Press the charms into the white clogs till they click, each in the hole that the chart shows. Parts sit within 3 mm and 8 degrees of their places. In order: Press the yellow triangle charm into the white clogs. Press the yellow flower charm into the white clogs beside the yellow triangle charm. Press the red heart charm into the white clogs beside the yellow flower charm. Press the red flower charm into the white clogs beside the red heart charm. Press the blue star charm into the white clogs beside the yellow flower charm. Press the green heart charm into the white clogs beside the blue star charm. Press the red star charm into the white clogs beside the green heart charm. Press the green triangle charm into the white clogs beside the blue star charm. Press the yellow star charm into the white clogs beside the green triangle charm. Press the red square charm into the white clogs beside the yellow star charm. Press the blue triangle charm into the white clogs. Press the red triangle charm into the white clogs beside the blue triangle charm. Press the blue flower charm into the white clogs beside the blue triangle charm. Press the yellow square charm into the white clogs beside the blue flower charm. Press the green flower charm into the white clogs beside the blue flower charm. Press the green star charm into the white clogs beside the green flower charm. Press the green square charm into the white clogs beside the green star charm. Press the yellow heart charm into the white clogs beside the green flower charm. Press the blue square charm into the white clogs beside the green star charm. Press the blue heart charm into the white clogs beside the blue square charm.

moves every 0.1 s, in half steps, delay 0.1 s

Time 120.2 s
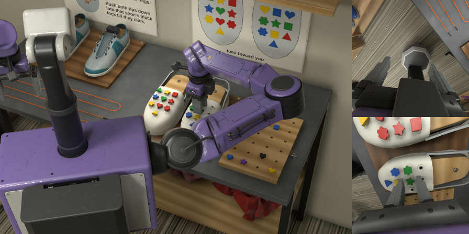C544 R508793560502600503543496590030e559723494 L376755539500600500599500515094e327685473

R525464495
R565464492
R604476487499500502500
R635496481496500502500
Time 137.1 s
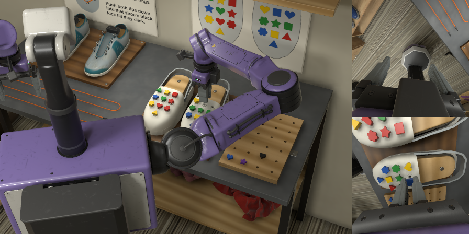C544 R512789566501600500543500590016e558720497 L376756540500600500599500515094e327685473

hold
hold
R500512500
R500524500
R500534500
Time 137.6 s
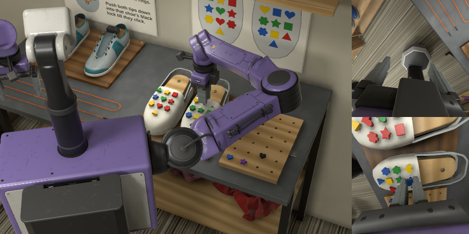C544 R511789566500600500544500590016e557721497 L376755539500600500599500515094e327685473

R500532500
R500526500
hold
R500508500
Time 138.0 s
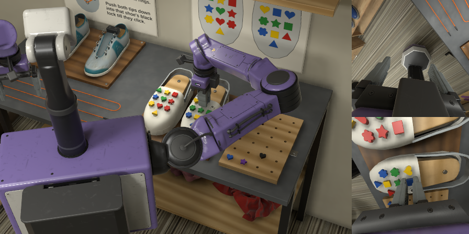C544 R512793566500600501544499590016e557721498 L376755539500600500599500515094e327685473

R500496500
R500494500
hold
hold
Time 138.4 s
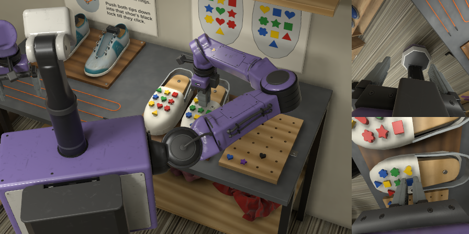C544 R512793566500600500544500590016e557721498 L376756540500600500599500515094e327685473

hold
hold
R500494500500500500514
hold
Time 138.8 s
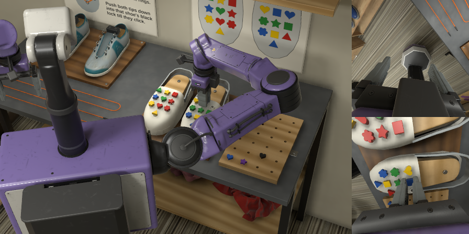C544 R512793566500600500544500590016e557721498 L376755540500600500599500515094e327685473

hold
R498500499
R500498497
R503486490
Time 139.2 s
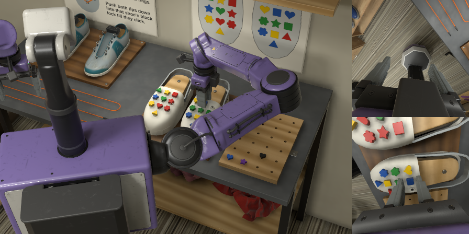C544 R512792566500600500544500590030e557721497 L376755539500600500599500515094e327685473

R509472474
R525472440
R540480405
R549492381
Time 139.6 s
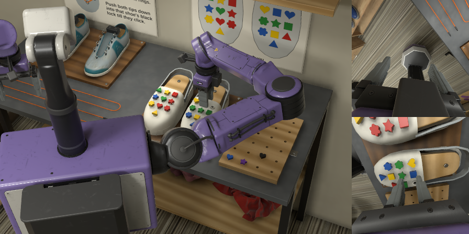C544 R514788561500600500544500590030e560723493 L376756540500600500599500515094e327685473

R550500371e525656366
R550514371
R549528373
R545556386
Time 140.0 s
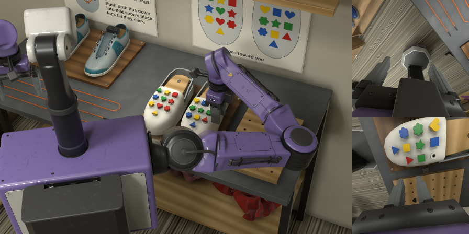C544 R522789541499600501543500590030e565746472 L376755539500600500599500515094e327685473

R539580402
R530602431
R521606454
R510592477
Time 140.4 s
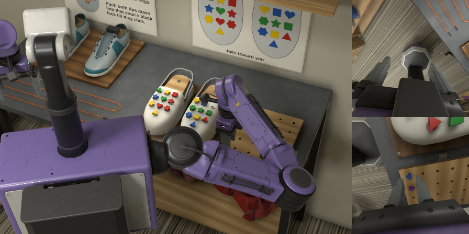C544 R529802526500600500544500590030e561759451 L376755539500600500599500515094e327685473

R503568490
R500538497
hold
R500504500
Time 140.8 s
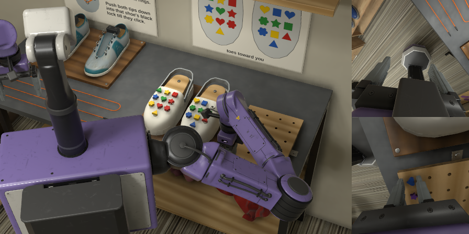C544 R530813524500600500544500590030e559762445 L376755539500600500599500515094e327685473

hold
hold
R500500500500500500470
hold
hold
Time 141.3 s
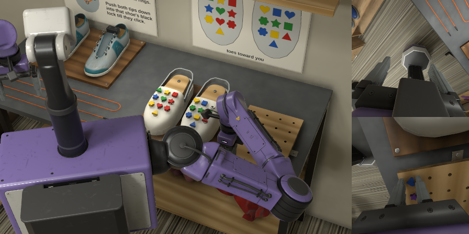C544 R530813524500600500544500590018e559762445 L376755539500600500599500515094e327685473

hold
R500490500
R500470500
R499440504
R495412515e516480530
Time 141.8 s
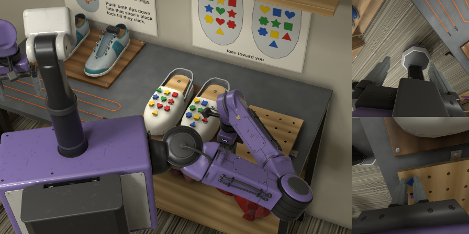C544 R530810524500600500544500590018e559762445 L376755539500600500599500515094e327685473

R490396531e524472558
R484392552
R477406575
R473426596
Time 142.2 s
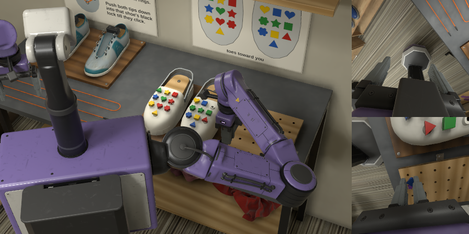C544 R528794529500600500544500590018e562758453 L376755539500600500599500515094e327685473

R469452610
R466474619
R468490620
R470500614
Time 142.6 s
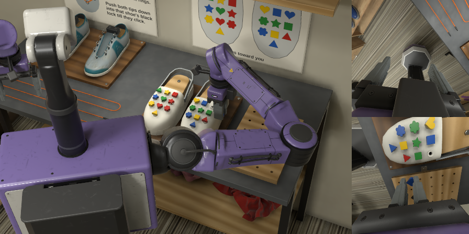C544 R522786547501600498543501590018e565744474 L376755539500600500599500515094e327685473

R475510597
R481522568
R489524538
R497518516
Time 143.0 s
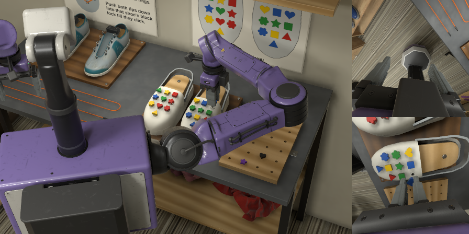C544 R518788561501600499544501590018e561725490 L376756540500600500599500515094e327685473

hold
hold
hold
hold
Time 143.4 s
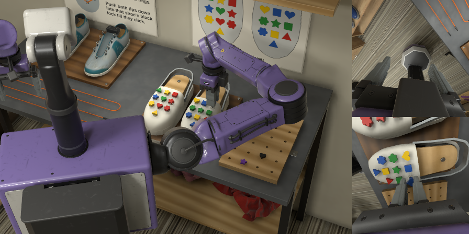C544 R518789563500600500544500590018e561724491 L376755539500600500599500515094e327685473

R500512500
R500524500
R500534500
R500534500
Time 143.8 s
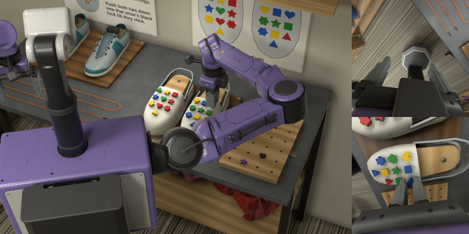C544 R518792563500600500544500590018e561724491 L376755539500600500599500515094e327685473

R500524500
hold
R500508500
R500498500
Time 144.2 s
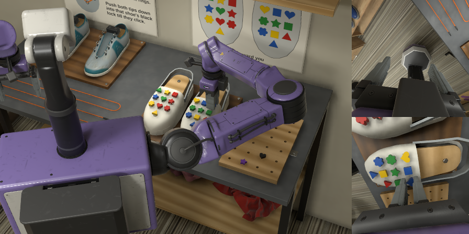C544 R518793563500600501544499590018e560724492 L376755539500600500599500515094e327685473

R500496500
R500494500
hold
hold
hold
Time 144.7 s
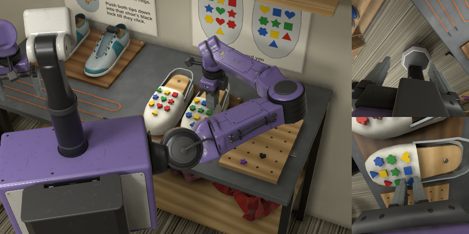C544 R518793563500600500544500590018e561725492 L376755540500600500599500515094e327685473

R498494499500500500512
hold
hold
hold
R500490500
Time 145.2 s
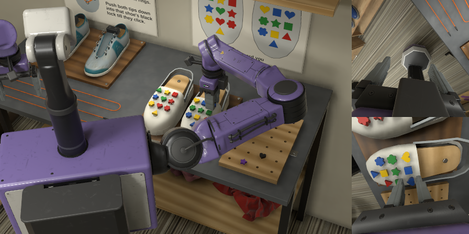C544 R518792563500600500544500590030e561724492 L376755539500600500599500515094e327685473

R501470498
R509448487
R526434464
R546440437
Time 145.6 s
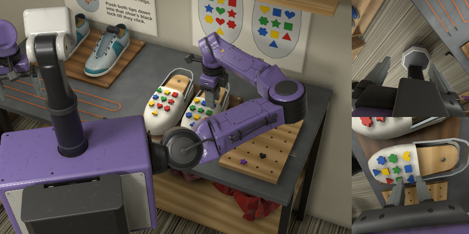C544 R518788562500600500544500590030e561724491 L376756540500600500599500515094e327685473

R563458414
R571478400e513640403
R574492392498500499500e499624397
R574498392e493588388
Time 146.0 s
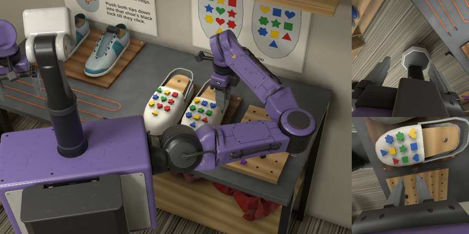C544 R527780551499600501543500590030e565742477 L376755539500600500599500515094e327685473

R573500397
R566500409
R554500428
R537500450
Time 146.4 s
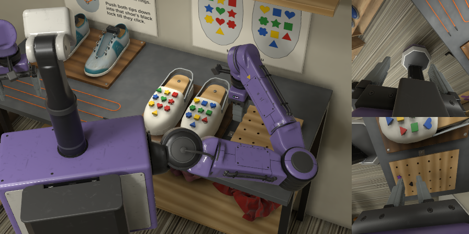C544 R539780535499600501543499590030e564755459 L376755539500600500599500515094e327685473

R521500473
hold
hold
hold
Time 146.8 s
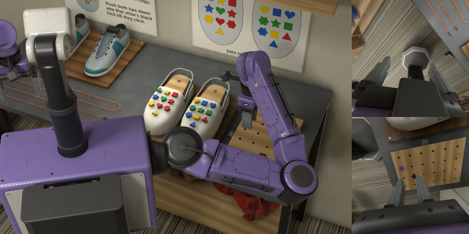C544 R544780528500600500543500590030e563756452 L376755539500600500599500515094e327685473

hold
hold
hold
hold
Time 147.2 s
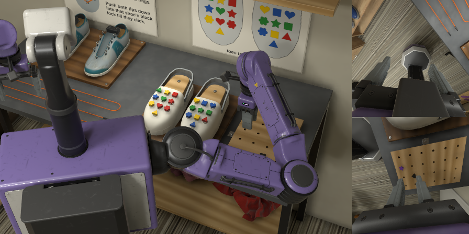C544 R544780528500600500543500590030e563755452 L376755539500600500599500515094e327685473

hold
hold
hold
hold
